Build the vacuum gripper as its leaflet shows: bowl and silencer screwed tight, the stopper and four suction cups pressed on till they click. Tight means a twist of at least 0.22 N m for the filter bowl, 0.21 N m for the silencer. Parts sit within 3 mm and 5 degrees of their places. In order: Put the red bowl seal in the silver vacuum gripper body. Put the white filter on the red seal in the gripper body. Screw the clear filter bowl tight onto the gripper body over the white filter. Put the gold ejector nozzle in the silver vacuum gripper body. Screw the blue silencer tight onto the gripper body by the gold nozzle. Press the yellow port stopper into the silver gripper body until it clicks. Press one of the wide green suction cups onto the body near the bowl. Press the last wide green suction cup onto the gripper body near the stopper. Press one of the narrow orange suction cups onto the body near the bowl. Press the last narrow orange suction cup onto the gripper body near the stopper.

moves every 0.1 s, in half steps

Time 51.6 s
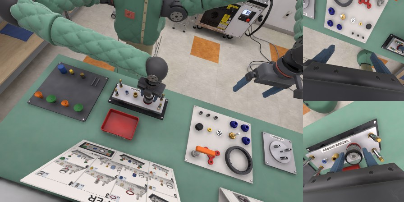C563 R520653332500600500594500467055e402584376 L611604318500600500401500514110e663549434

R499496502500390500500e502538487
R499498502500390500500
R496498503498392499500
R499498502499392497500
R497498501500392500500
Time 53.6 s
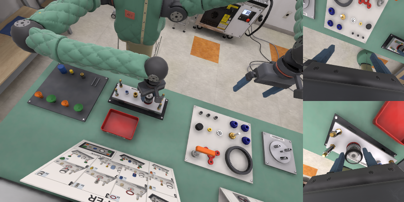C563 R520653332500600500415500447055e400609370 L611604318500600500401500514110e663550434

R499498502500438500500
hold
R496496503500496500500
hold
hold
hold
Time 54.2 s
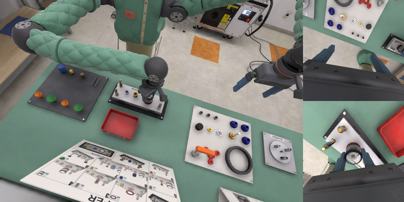C563 R520653332500600500427500432045e400610370 L611604318500600500401500514110e663550434

hold
R500496504500546500500
R500496504500590500500e507488499
R500496504500610500500
R498496504500610500500
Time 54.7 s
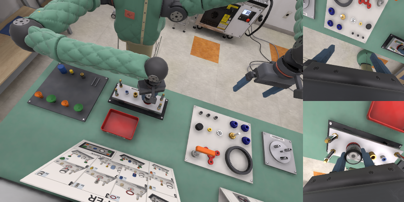C563 R520653332500600500401500487045e400607370 L611604318500600500401500514110e663549434

R498496504500610500500
R498496504500610500500
R498496504500612500500
R498496504500612500500e506482501
R498496504500610500500
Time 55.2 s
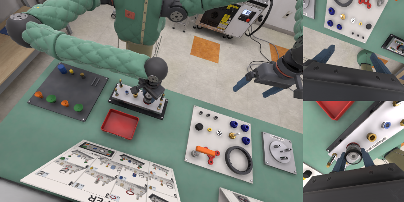C563 R520653332500600500436500577045e400603371 L611604318500600500401500514110e663549434

R498496504500610500500
R498496504500610500500
R498496504500612500500
R498496504500610500500
R497496505500612500500e511480501
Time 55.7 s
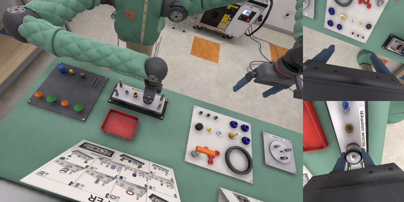C563 R520653331501600500530500595045e400598372 L611604318500600500401500514110e663549434

R497496505500610500500
R497496505500612500500
R497496505500608500500e513478502
R497496505500612500500
R497496505502610501500
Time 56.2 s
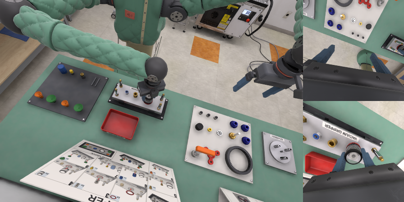C563 R520653331501600500594500535045e400590374 L611604318500600500401500514110e663549434

R497496505502610501500
R499494506500608500500
R499494506500610500500e518470504
R499494506502612501500
R499494506502610501500
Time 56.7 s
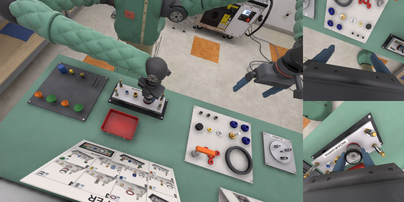C563 R520653331500600500573500432045e402582376 L611604318500600500401500514110e663550434

R499494506500612500500
R499494506500604500514
R500494504500564500510
R498494504500526500500
hold
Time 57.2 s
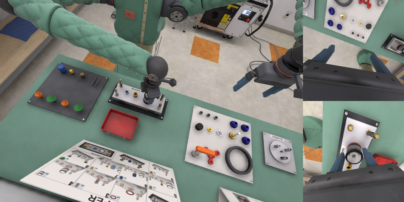C563 R520653332500600500522500402055e404575378 L611603318500600500401500514110e663550434

R497498501500494500500
R499498502500456500500
R501498503500414500500e501536485
R498498504500394500500
R498496504500392500500
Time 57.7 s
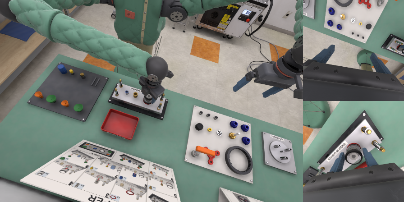C563 R520653332500600500575500433055e403580377 L611604318500600500401500514110e663549434

R497498501500392500500
R499498502500392500500
R499498502500394500500e503534488
R498496504500392500500
R498496504500390500500
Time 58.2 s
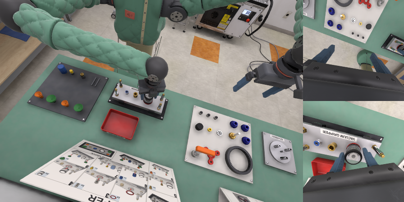C563 R520653332500600500596500527055e401589374 L611604318500600500401500514110e663550434

R499496502501392498500
R497498501501390498500
R497498501498390499500
R498498504498392499500e507530490
R500496504500392500500
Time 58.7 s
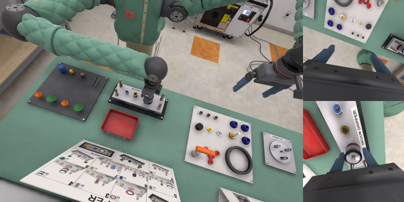C563 R520653332500600500528500596055e400597373 L611604318500600500401500514110e663549434

R498498504500392500500
R499498502500394500500
R497496501500390500500
R499498502500392500500e508524493
R498498504500392500500
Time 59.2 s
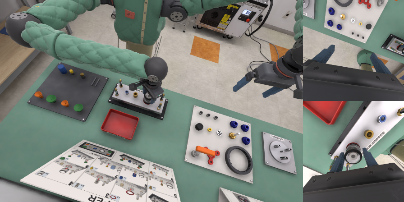C563 R520653332500600500434500575055e400603371 L611604318500600500401500514110e663549434

R498496504500390500500
R499498502500392500500
R499498502500390500500
R499496502500392500500e509516495
R497496501500390500500
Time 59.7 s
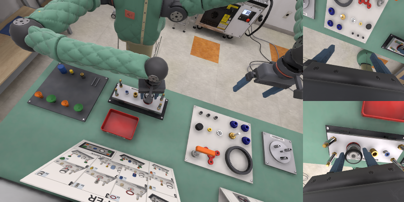C563 R520653332500600500401500484055e400607370 L611604318500600500401500514110e663550434

R498496504500390500500
R498498504500400500478
R498498504500434500500
hold
R499496502
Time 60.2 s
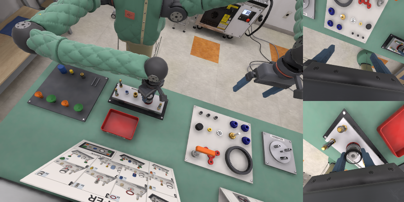C563 R520653332499600500426500432045e400610370 L611604318500600500401500514110e663550434

hold
hold
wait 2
R501496503500544500500
R501496503500590500500
R501496503500608500500e507488499
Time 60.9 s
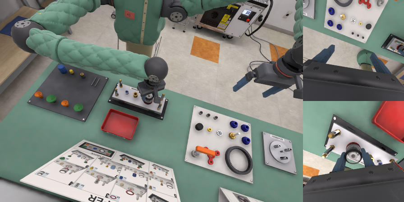C563 R520653332500600500406500467045e400609370 L611604318500600500401500514110e663550434

R499496502500610500500
R499496502500612500500
R499496502500612500500
R499496502500608500500
R498496504500610500500e506482501
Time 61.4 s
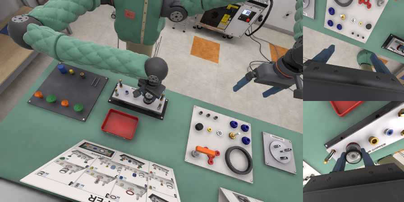C563 R520653332500600501416500555045e400605371 L611604318500600500401500514110e663550434

R498496504500608500500
R498496504500610500500
R496496503500610500500
R496496503500608500500
R496496505500610500500
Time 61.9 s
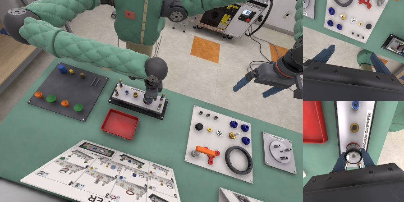C563 R520653331501600500512500599045e400599372 L611604318500600500401500514110e663550434

R497494505500608500500e511480501
R497494505500606500500
R497494505500608500500
R497494505502610501500
R497494505502608501500e513476502
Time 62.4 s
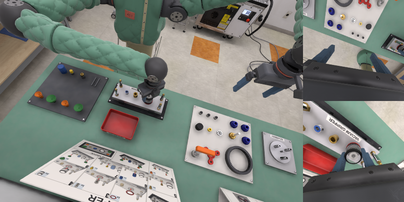C563 R520653331501600500590500543045e400593373 L611604318500600500401500514110e663550434

R496494507502608501500
R496494507502608501500
R498494508502608501500
R499494506502606501500
R499494506502608501500
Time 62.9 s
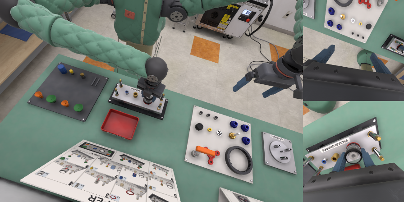C563 R520653331500600499585500447045e401585375 L611604318500600500401500514110e663549434

R499494506500610500500e520470505
R499494506500610500500
R501494507500602500515
R501494507500564500510
hold
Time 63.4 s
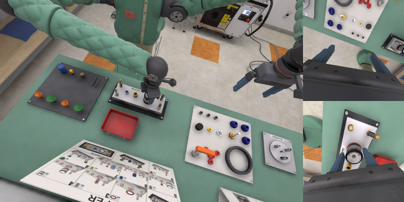C563 R520653332500600500523500403055e404576378 L611604318500600500401500514110e663550434

R497496501500504500500
R497498501501492498500
R497498501500456500500
R499496502500416500500
R499498502500396500500
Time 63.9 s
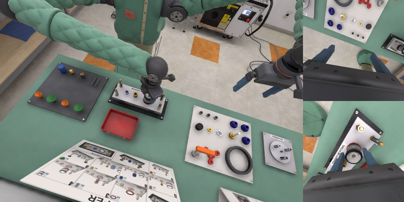C563 R520653332500600500559500419055e403579377 L611604318500600500401500514110e663550434

R498498504500394500500e501540485
R498498504500394500500
R499496502500392500500
R499498502500396500500
R498498504500394500500
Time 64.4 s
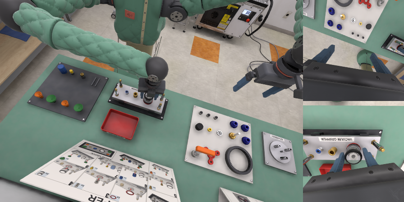C563 R520653332500600500600500503055e401588374 L611604318500600500401500514110e663550434

R498496504499394497500e501536489
R497496501501392498500
R497496501500394500500
R499498502500394500500
R498498504498394499500e506526492
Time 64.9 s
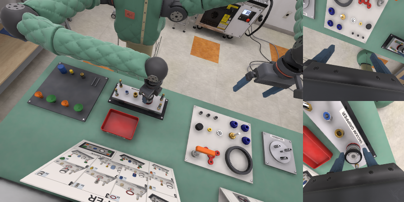C563 R520653332500600501553500585055e400596373 L611604318500600500401500514110e663549434

R498498504498394499500
R498498504500392500500
R499498502500394500500
R499496502500392500500
R499498502500394500500
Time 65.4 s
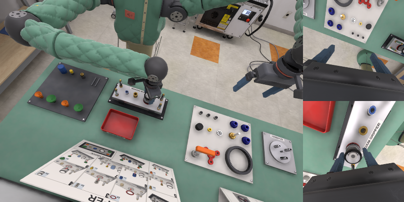C563 R520653332500600500457500590055e400601372 L611604318500600500401500514110e663550434

R499496502500394500500
R498496504500396500500e510518494
R498498504500392500500
R499496502500394500500
R499498502500394500500
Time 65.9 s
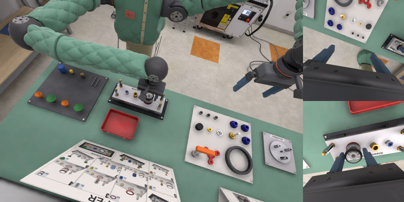C563 R520653332500600500401500516055e400606371 L611604318500600500401500514110e663550434

R497498501500400500478
R496498503500438500500
R498496504500478500500
hold
hold
hold
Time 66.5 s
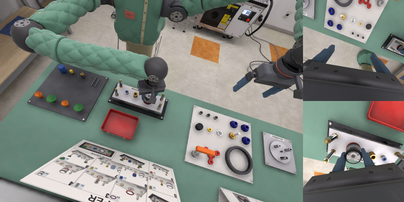C563 R520653332500600500402500478045e400608370 L611604318500600500401500514110e663550434

R498496504500546500500
R498496504500592500500e507490499
R498496504500610500500
R498496504500614500500
R498496504500614500500
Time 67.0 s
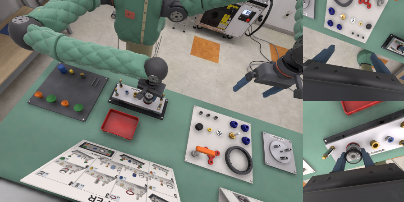C563 R520653332500600500412500547045e400605371 L611604318500600500401500514110e663550434

R498496504500614500500e509484500
R498496504500612500500
R498496504500612500500
R498496504500614500500
R498496504500614500500
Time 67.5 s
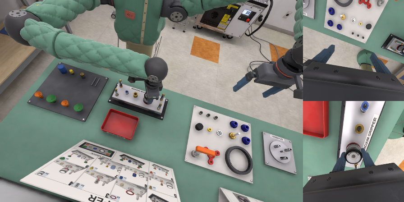C563 R520653331500600500495500600045e400600372 L611604318500600500401500514110e663550434

R497494505500614500500e511478501
R497494505500612500500
R497494505500612500500
R497494505500612500500
R497494505500612500500e513476502
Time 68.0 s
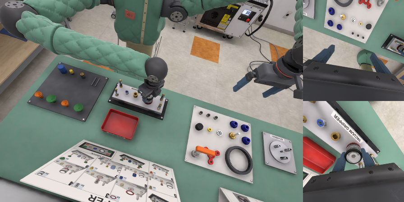C563 R520653331500600500583500556045e400594373 L611604318500600500401500514110e663549434

R497494505500614500500
R499494506500612500500
R499494506500612500500
R499494506500612500500e516472503
R499494506500604500500
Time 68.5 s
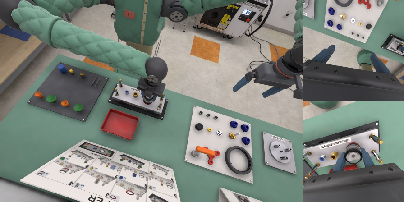C563 R520653331500600500591500459045e401585375 L611604318500600500401500514110e663549434

R499494506500574500500
R498494504500542500500
R496494500500518500500
hold
R494494499500508500500
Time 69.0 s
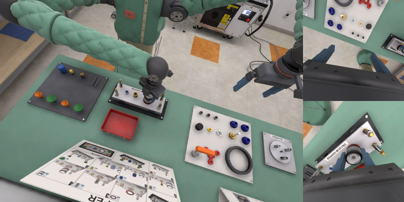C563 R521653332500600500573500432045e402582376 L611604318500600500401500514110e663549434

hold
R494494499500506500515
R494494499500506500512
hold
hold
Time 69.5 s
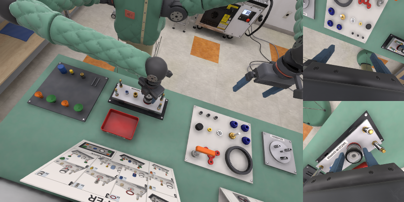C563 R520653332500600500571500430057e402582376 L611604318500600500401500514110e663549434

hold
hold
hold
hold
R501498503
hold
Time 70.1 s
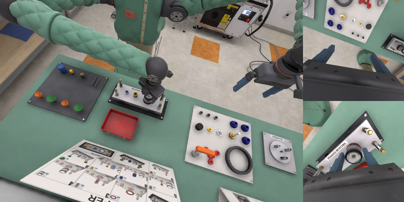C563 R520653332500600500571500429057e402582376 L611604318500600500401500514110e663549434

hold
hold
R496476503498492499500
R494456504498484499500
R488448507500478500500
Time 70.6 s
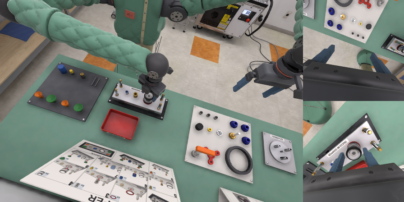C563 R520648332500600500576500435057e402581377 L611604318500600500401500514110e663549434

R479452510500474500503
R469456514500470500500
R455458518500466500496
R441466525500464500500
R430474528500462500490
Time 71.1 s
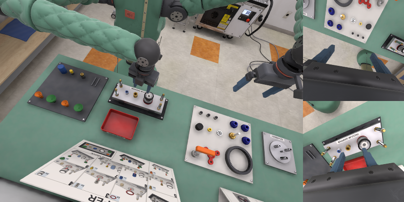C563 R509638336500600500592500461050e392579381 L611604318500600500401500514110e663549434

R421486535500462500500
R415496536500462500500e430518530
R408500537500462500500e424520536
R406502536502462501495
R406504536502462501500
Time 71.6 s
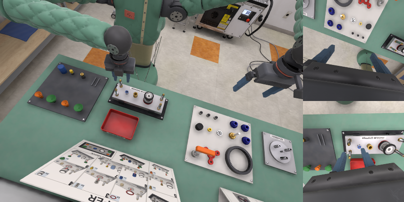C563 R485638345500600500600500496045e370583392 L611603318500600500401500514110e663550434

R407504539500462500497
R405504540500462500500
R405504538502462501497e427528553
R408504537502462501500e431526555
R408502537500462500497e431530560
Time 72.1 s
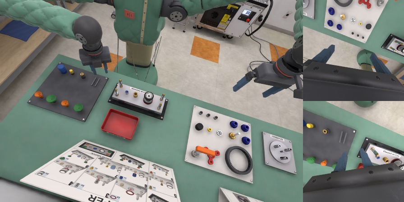C563 R460639355501600500595499531036e348590407 L611603318500600500401500514110e664550434

R410506538500462500500e434532561
R411510536499460502500
R417518533499460502500
R430526528502464501497
R444536524502464501500
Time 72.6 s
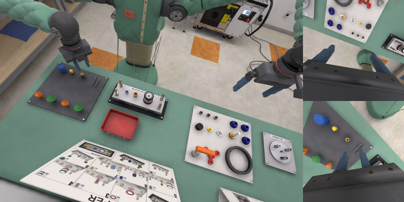C563 R439645363500600500578500562033e331599424 L611604318500600500401500514110e664550434

R455540518500466500500
R468544515500470500500
R477542511500474500500e486526515
R490538506500480500500e497518501
R496532505500486500500
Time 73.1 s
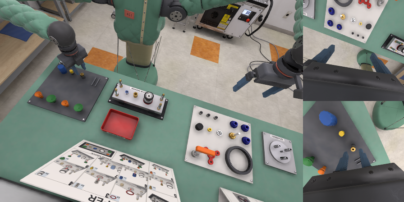C563 R433656365500600500561500579033e326606431 L611604318500600500401500514110e664550434

R499522502500490500500
R497514501500494500500
R497506501
hold
hold
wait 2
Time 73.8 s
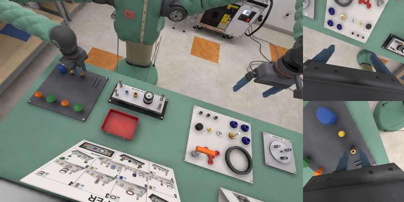C563 R433659365500600500558500582033e325608431 L611604318500600500401500514110e664550434

hold
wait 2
R497508501
R497516501
R496516503
R498512504
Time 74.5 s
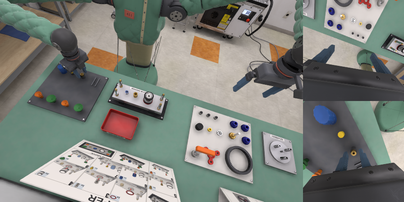C563 R433662365500600500558500582033e325609431 L611604318500600500401500514110e664550434

R499506502
hold
hold
R499498502500500500474
hold
hold
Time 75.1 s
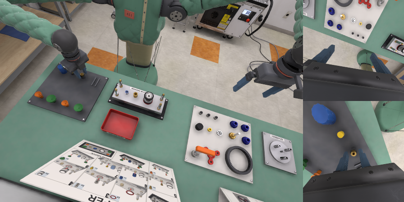C563 R433663365500600500558500582032e325610431 L611604318500600500401500514110e664550434

hold
hold
hold
R498478504498490499500
R499460502498482499500
R502450501500478500500
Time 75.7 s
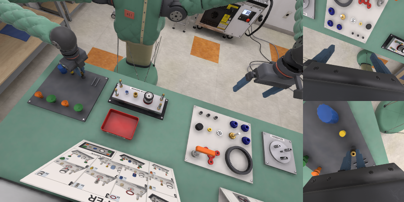C563 R433659365500600500552500585015e325609431 L611604318500600500401500514110e664550434

R505450498500474500500e511480487
R513446495500470500500e517476479
R521446493500466500500e520478472
R532448489500464500500
R543456485500462500500
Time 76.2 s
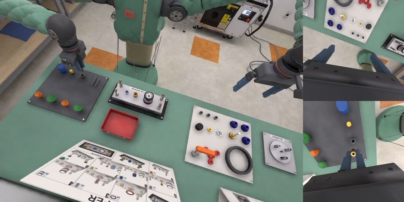C563 R438646363500600500526500596015e329602426 L611604318500600500401500514110e664550434

R552466481500462500500
R560470478500462500500
R566476474500462500500e555486433
R571480473500462500500e558488433
R571482473498462499500e561492434
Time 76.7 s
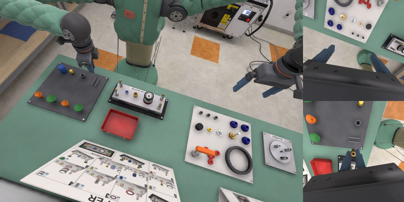C563 R454639356499600501491499600015e342598411 L611604318500600500401500514110e663550434

R573482474498462499500e563494435
R573482474498462499500e565498436
R572482471500462500500e566498439
R572482471501462498500e568498442
R574482472501460498500
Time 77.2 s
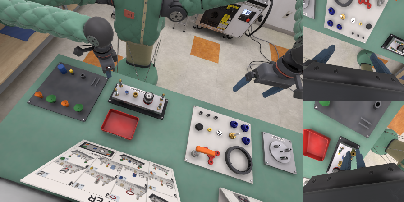C563 R474635348500600501457499590015e359595396 L611604318500600500401500514110e663550434

R573482474498460499500
R570484474498462499500
R568486475498462499500
R563492475500464500500
R557502479500462500500
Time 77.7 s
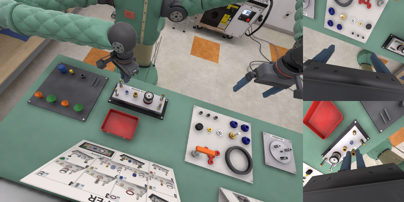C563 R493632341500600501428500569015e376595384 L611604318500600500401500514110e663550434

R549514482498462499500e552516467
R537524487498464499500e539520475
R529532492498464499500e531528477
R519538494500468500500e522532482
R509538495500474500500e516532486
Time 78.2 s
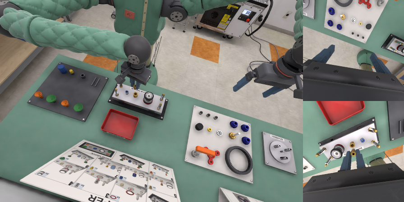C563 R503639337500600500409500542015e385599378 L611604318500600500401500514110e663549434

R503534499500480500500
R499528502498484499500
R498518504498490499500
R498510504500494500500
hold
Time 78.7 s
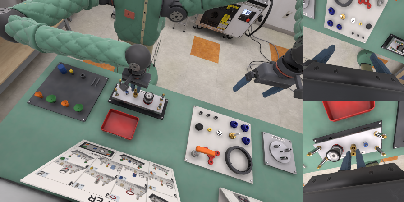C563 R504646336500600500405500530015e385604377 L611604318500600500401500514110e663550434

R499500502
hold
hold
R498500504
R498504504
